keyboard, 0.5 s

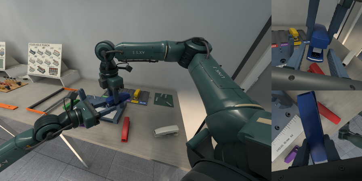R -102 267 332, -1 100 0, 69 0 -72, 30. L -121 291 312, 70 20 68, 70 0 -72, 48. Base. Camera 1341, 0 55 83, 100 0 0

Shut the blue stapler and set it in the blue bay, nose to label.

R> d56 f6 w72 q7 x10 L> a76 r15 s72
